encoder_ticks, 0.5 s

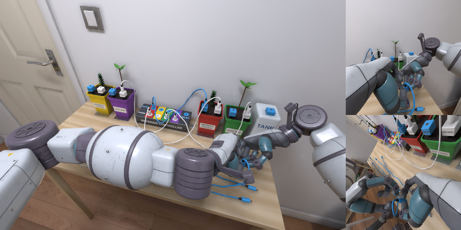R joints 100 47 -56 84 122 -98 33, 679 -189 111, -86 38 -33, 50 59 -63, 0, tips 22 44 133, 33 69 135, 9 56 79. L joints 114 28 -81 125 28 -74 111, 679 -170 133, 21 -58 -79, -97 -5 -23, 13, tips 24 -35 133, 26 -82 135, 9 -54 93. Torso joints 284. Base. Camera 334 -27 578, 74 18 -65, 25 -97 2
3191,2587,1410,3009,3435,930,2420,0,22,44,133,33,69,135,9,56,79,3343,2371,1131,3472,2364,1209,3307,13,24,-35,133,26,-82,135,9,-54,93,284,0,0,2048

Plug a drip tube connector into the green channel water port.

3192,2588,1411,3010,3435,929,2421,0,26,60,125,30,54,126,9,56,79,3289,2321,1081,3500,2111,1065,3435,13,24,-35,133,26,-82,136,9,-54,93,284,0,0,2048
